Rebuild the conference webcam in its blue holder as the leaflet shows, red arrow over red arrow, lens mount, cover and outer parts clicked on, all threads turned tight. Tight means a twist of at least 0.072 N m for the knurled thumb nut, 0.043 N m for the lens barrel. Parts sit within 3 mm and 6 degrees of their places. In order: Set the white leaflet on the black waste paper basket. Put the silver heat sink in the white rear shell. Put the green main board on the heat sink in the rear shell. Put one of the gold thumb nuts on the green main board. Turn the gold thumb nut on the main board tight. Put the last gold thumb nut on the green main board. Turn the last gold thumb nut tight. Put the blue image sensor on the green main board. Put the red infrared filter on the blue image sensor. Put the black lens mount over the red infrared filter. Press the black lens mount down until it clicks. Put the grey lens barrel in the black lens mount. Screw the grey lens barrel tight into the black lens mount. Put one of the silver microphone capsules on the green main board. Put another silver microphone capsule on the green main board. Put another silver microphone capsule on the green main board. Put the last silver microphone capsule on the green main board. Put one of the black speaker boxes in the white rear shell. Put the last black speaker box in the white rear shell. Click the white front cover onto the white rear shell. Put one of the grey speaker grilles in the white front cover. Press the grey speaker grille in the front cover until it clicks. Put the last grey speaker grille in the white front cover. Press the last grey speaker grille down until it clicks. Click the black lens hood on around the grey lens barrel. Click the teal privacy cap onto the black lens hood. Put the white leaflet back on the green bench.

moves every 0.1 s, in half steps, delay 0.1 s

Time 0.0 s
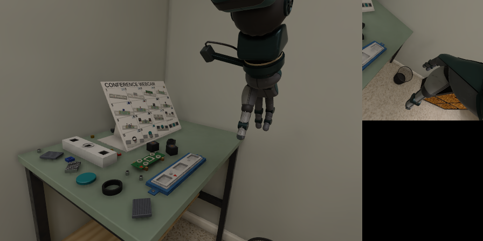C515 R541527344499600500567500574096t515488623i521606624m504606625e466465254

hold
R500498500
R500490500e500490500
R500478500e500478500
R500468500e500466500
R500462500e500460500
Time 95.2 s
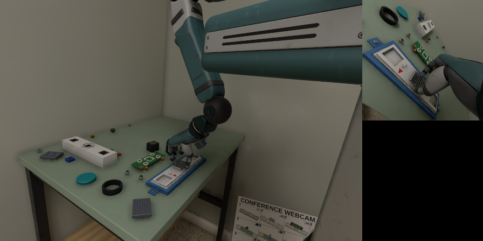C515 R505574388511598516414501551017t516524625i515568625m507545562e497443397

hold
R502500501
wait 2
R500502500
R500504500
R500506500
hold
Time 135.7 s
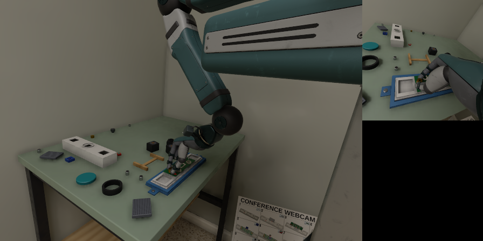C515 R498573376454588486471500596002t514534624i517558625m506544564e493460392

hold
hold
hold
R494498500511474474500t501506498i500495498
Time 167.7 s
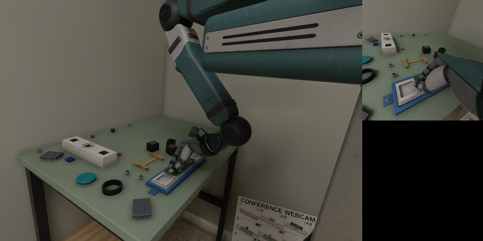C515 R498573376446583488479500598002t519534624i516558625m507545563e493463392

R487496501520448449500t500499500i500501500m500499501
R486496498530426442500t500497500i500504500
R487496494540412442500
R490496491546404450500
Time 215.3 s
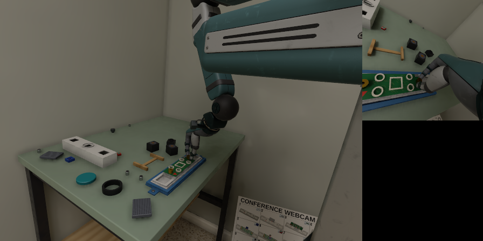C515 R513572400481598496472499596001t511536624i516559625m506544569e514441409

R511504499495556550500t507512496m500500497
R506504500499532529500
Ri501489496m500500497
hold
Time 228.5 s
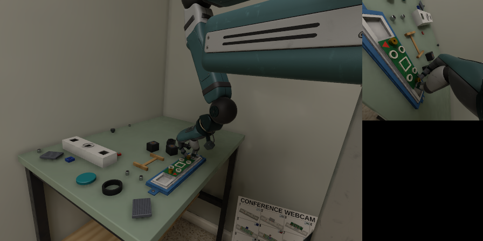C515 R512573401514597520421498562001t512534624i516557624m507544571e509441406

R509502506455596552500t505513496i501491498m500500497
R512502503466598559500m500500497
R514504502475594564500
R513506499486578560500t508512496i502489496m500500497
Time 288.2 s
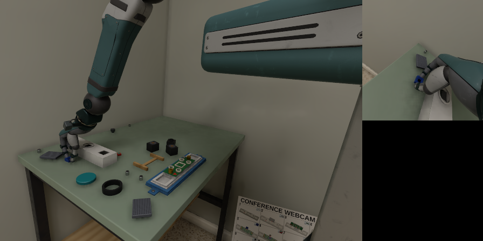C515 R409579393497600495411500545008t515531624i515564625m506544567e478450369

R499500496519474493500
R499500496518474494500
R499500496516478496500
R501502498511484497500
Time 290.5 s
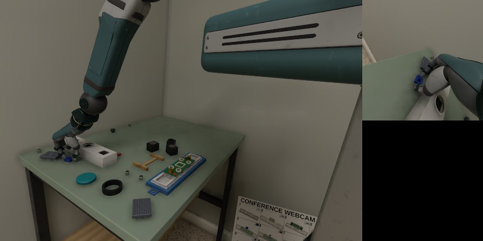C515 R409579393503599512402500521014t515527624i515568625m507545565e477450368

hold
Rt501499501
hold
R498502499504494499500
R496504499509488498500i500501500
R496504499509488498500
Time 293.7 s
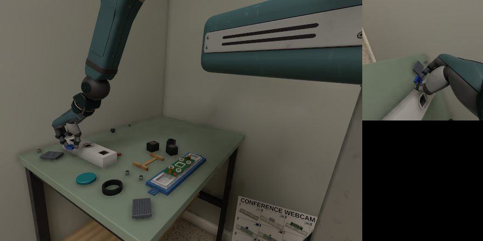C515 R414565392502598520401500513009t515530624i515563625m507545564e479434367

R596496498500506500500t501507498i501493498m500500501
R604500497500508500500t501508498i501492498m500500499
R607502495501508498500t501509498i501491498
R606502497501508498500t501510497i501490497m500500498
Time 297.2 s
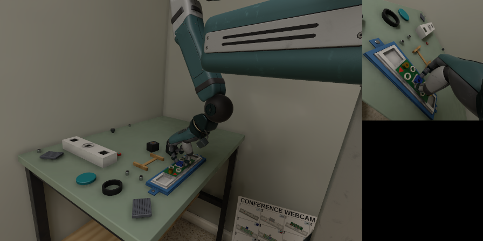C515 R505573388511598519413500549009t515530624i515564625m507544566e497442396

Rt500497500i500503500
Rt500496500i500503500
hold
Rt500499500i500502500m500500502
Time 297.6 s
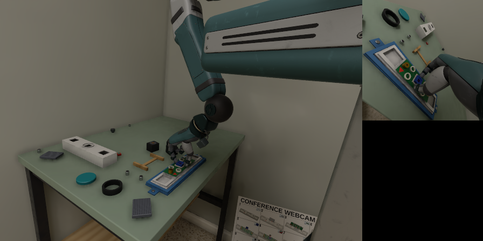C515 R505573387511598519413500549014t515527624i516567626m507545566e497442396

Rt500499500m500498504
Rm500499504
Rm500499504
hold
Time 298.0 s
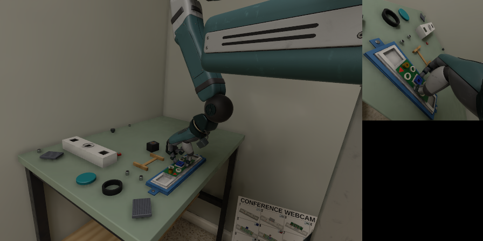C515 R505573387511598519413500549015t515526624i516568626m507543570e497442396

Rm499500502
Rm499500502
R500498500
R500486500m500501502
R500474500
R502472501
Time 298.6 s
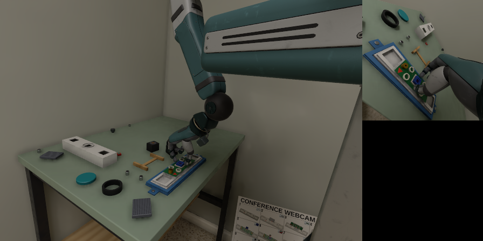C515 R505570387511598519413500549015t515526624i516568626m506543574e497439396

R500478500
R500488500
hold
hold
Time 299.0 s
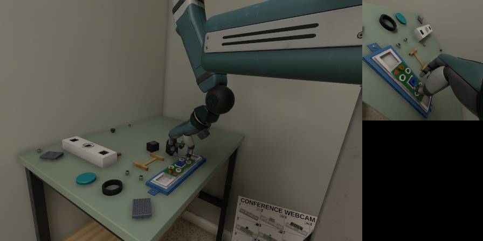C515 R505567387511598519413500549016t515526624i516568626m506544574e498436396

hold
Rt500496501i499505501
Rt500485502i499518502
Rt500472501i499529500
Rt501468498i501528497
Rt501476497i501520496
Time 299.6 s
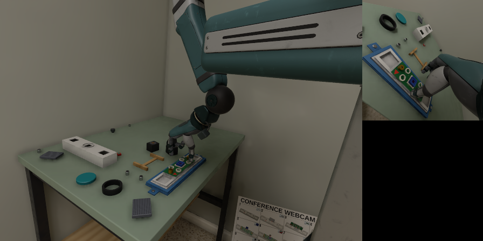C515 R505567387511598519413500549047t515506626i514592627m506544574e498436396

hold
hold
hold
R486502505497504503500t500505501i500494502
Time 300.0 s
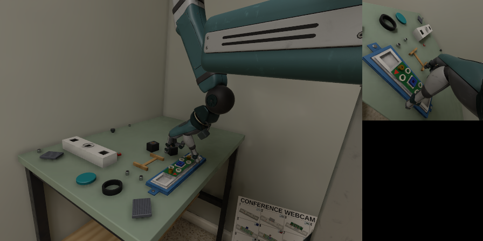C515 R505567387511598519413500549072t515488623i515606624m506544574e498436396

R470504513496508509500t500515501i500488502
R453506521492514514500t500515499i500488501
R440508523487518517500t500512496i500489497
R429510527485522519500t500510490i500490491
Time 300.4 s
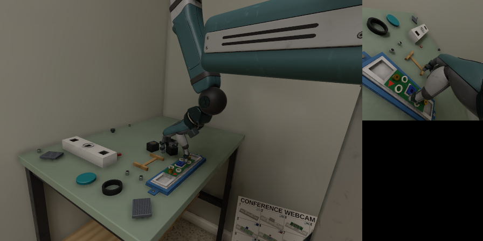C515 R497568391504599513417496556051t515503624i516593626m506544574e497435394

R424512529484524521500t500512484i500487482
R424512529484524523500t501511486i501489485
R424512529484524523500t501511491i501490491
R426512530484524521500t501510497i501490498
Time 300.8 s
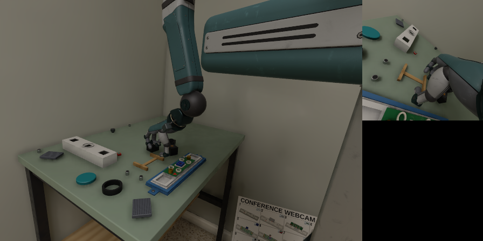C515 R478571397488599501431491572027t517518607i516576608m506544574e493435391

R426512530484522521500t500502499i500500499
R426512528484524523500t500503499i500500499m500500498
R428512529484524523500t499500500i501496500m500499500
R431512527484522521500t500501500i500496501m500500501
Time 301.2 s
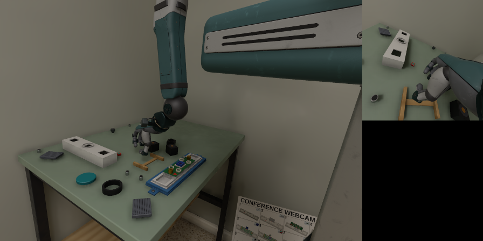C515 R463573403474596493444491583021t517523606i517573607m506544573e491438389

R435512526485520519500t500503501i500496501m500500501
R446510523486518515500t501502500i500499500
R458508518488514513500t501504499i501497499m500500498
R472508511494510509500t500499500i500499500m500500499
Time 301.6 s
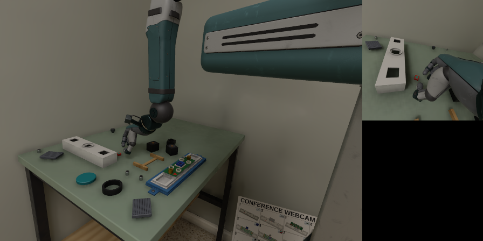C515 R449576408459590486459495591015t517526606i517568607m506544574e489443388

R484508506497504505500t500501499i500497499m500500499
R493506502t500499500i500499500m500500501
R499502502t500502499i500497499m500500499
Rt500500501i500501501m500500501
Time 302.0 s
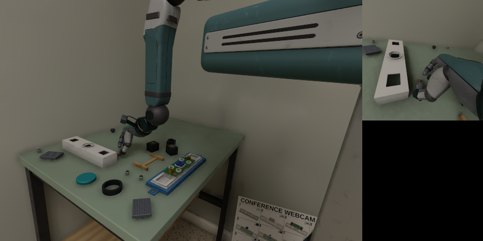C515 R446577409457589485461496592014t517526606i517566607m506543573e489445387

hold
hold
R500500500i500501500
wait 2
R500498500503496497500
R498498499504490491500
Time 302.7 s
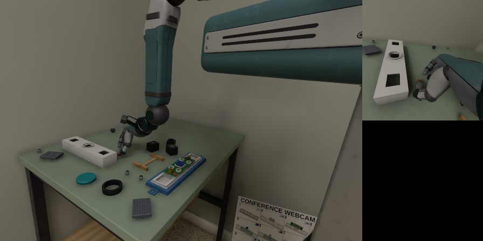C515 R447577409458590486460495591014t517526607i517568608m506544574e489445387

R496496499507486487500
R496496499508482484500
R496496499508482484500
R498496499507486487500
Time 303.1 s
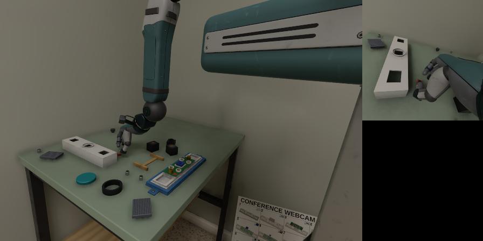C515 R446577409470594487449495586014t517526607i517568608m506544574e489442387

R499500498504490491500
R501504498
R500504500501498498500
hold
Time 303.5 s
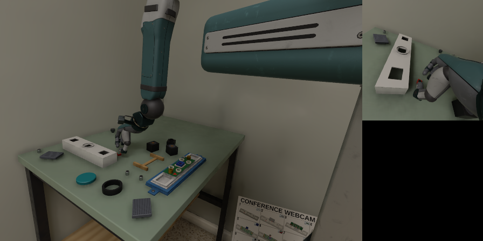C515 R446577409474596487444496583014t517526607i517568608m506544574e488441386

hold
R500500500
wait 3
R497512503501498498500
R496524507
R497528505
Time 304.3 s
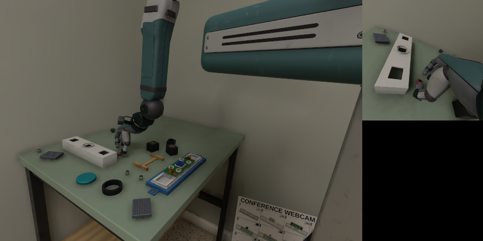C515 R446579409475596487443496582014t517526607i517568608m506544574e488444387

R499522504502500501500
hold
R502502501
hold
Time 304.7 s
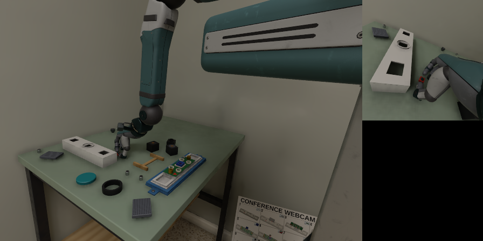C515 R445583410475596488443496582014t517526607i517568608m506544574e488447387

Rt501505500i501491500
Ri500495500
Ri500495500
Rt500502500i501495500
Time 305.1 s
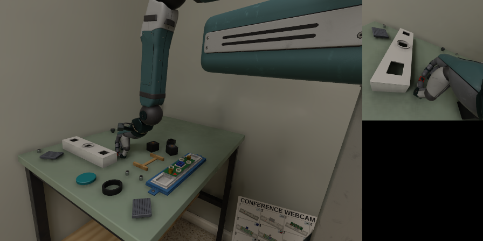C515 R446583410475596488443496582007t518531607i518562608m506544574e488447387

hold
Rt500502500
Rt500503500i500499500
hold
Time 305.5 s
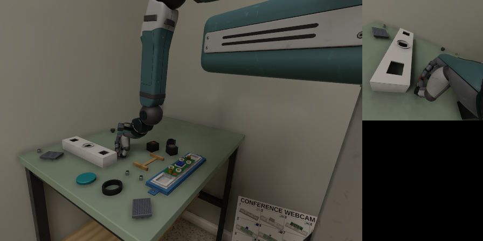C515 R446583410475596488443496582003t518533607i519558608m506543574e488447387

Rt500500499i500497499m500500499
Rt500501498i500495497m500500497
R500502500501496496500
R498500499506488491500t500504498m500500497
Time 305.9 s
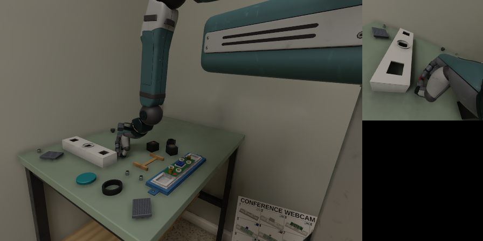C515 R446583410476596488442496582003t518533606i518557608m506544572e488447387

R498500499509482488500i501495498m500500497
R498500499512478487500m500500497
R500500500514476485500m500500497
R499500502514474485500
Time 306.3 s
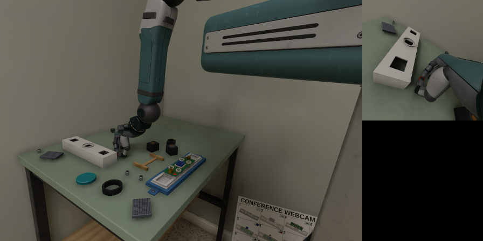C515 R446583410487599494430496571003t518533606i518558608m506544568e488446386

R498500501516474486500m500500497
R498500499516474488500
R498500499516474488500
R498502499518474488500
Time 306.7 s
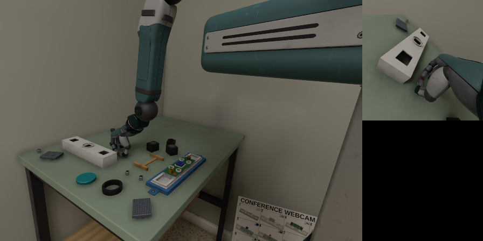C515 R446582410498600504417496556003t518533606i518558608m506544565e487445385

R501502498517474490500
R501502498519474491500
R501502498517476492500
R500502500514482493500
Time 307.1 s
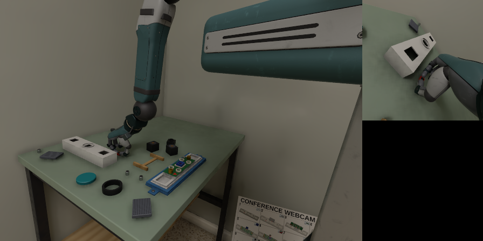C515 R446582411502599516408496540003t518533606i518558608m506544565e487445385

R500502500509488496500
hold
hold
R502502501500500500500
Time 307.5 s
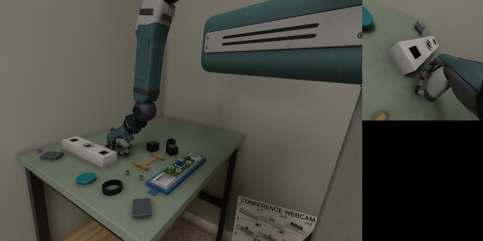C515 R446582411503598522406496533003t518533606i518558608m506544565e486445384

hold
hold
Rt499501499i500497499
Rt500501500i500499500
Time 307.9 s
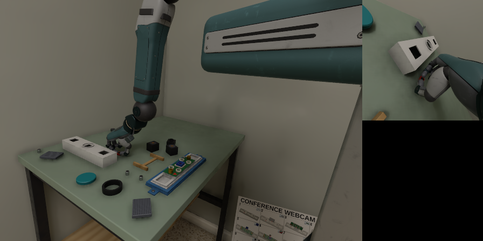C515 R446582411503597522405496532003t518533606i518558608m506544565e487445384

Rt500498500i500502500
Rt500495501i500504500
Rt500493500i499508499m500500502
Rt499496500m500500505
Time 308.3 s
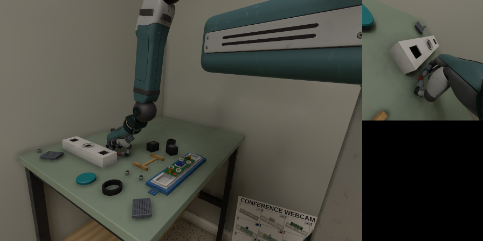C515 R446582411503598522405496532007t518530607i518561608m506544565e486445384

Rt499500500i499503500m500500506
Rt500502500m500500506
Rm500500504
hold
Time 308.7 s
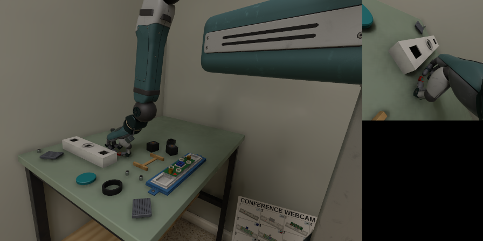C515 R446582411503598522406496533011t517528607i517565608m506543572e487445384

hold
R501500502m500500501
Rt500504500i501495500
R501500502
Rt500504500i501494500
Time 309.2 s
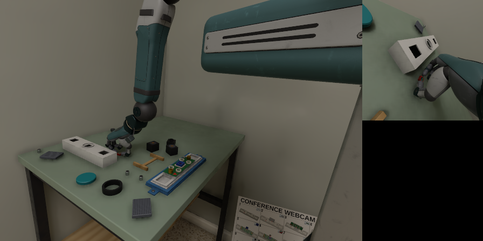C515 R446582411503597522406496533006t518531607i518562608m506543574e487445384

Ri500496500
Rt500502500
Rt500498499i500499499
Rt500500498i501497498m500500499
Rt500501498i501496498m500500497
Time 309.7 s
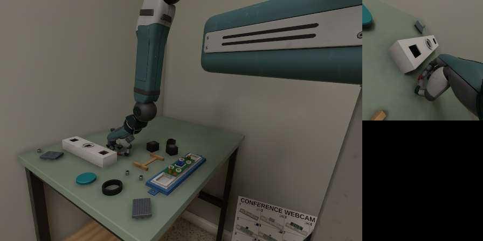C515 R446582411503597522406496533004t518532606i518559608m506543574e487445385

Rt500503499
Ri500497499m500500497
Rt500503499i500496499m500500497
Rm500500497
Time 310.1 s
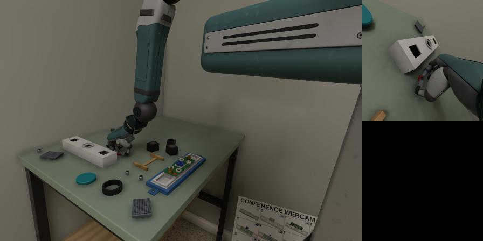C515 R446582411503597522406496533003t518533606i518558608m506543571e487445385

Rm500500497
R500496500
R502480501m500500497
R504464499
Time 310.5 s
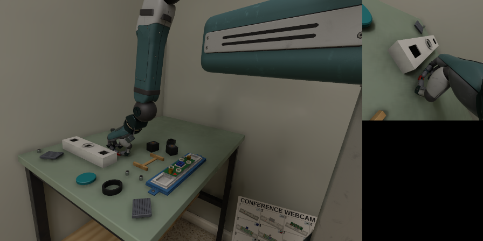C515 R446582411503597522406496533002t518533606i518558609m507543567e487443384

R518466494500502500500
R537478487m500501499
R564488478500504500500
R587492469500504500500
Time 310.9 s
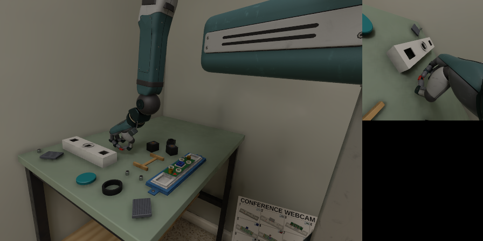C515 R452575409504597522406496534003t518533606i518558609m507544565e488437385

R599494464500506500500
R603494463501506498500
R603494463501508498500
R603496463500508500500
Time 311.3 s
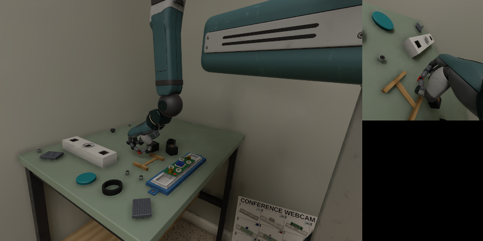C515 R473574401505597522408496538003t518533606i518558609m507544565e491435388

R605496464500510500500
R604496466501512498500
R593496469501512498500
R578498473501510498500
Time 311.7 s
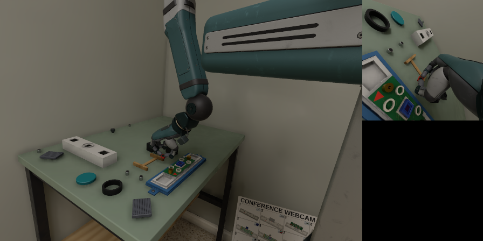C515 R492573394506597522410496544003t518533606i518558609m507544565e494439393

R552502483501508498500
R531504492
R516504496500502500500
Ri501495497
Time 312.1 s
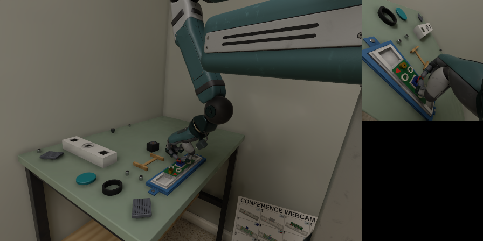C515 R504573389508597522413496549003t518533606i518558609m507544565e498444397

hold
R499500502500500500500
hold
hold
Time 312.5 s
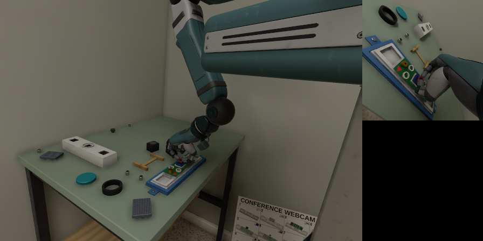C515 R505573389508597522413496550003t518533607i518558608m507544565e498445398

hold
R503490513500504500500
R504484530500508500500
R505490559500516500500
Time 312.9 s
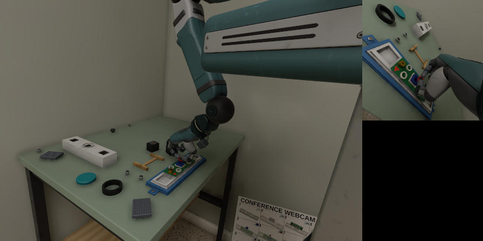C515 R505572391509597522414496551003t518533607i518558608m507544565e499443398

R507500585500522500500
R508504603500524500500
R510504610500522500500
R512502611500520500500
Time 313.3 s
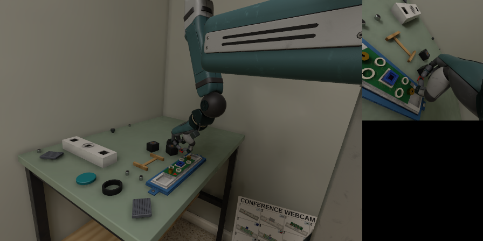C515 R507572413512597520424496565003t518533607i518558608m507544565e511436407

R513506607500518500500
R511518592500514500500
R509532569500510500500
R505536536
